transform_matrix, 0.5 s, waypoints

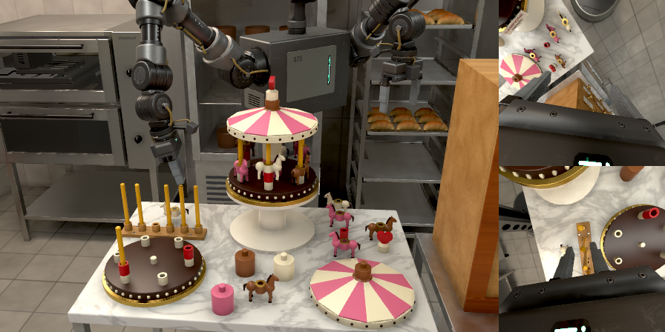R 252 -569 189, 15 21 -97, 83 -56 0, 30. L 527 -26 362, 0 0 -100, 0 100 0, 110. Base. Camera 1378 -1088 755, -76 51 -40, 56 83 -2
right matrix: 0.543 0.826 0.151 0.252 0.797 -0.564 0.215 -0.569 0.262 0.003 -0.965 0.189; gripper: 0.030
left matrix: -1.000 0.000 -0.001 0.527 0.000 1.000 0.001 -0.026 0.001 0.001 -1.000 0.362; gripper: 0.110
base: 0.000 0.000 0.000

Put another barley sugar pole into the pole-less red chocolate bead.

right matrix: 0.552 0.821 0.146 0.252 0.794 -0.571 0.209 -0.569 0.255 0.001 -0.967 0.137
left matrix: -1.000 0.000 0.000 0.527 0.000 1.000 0.000 -0.025 0.000 0.000 -1.000 0.362
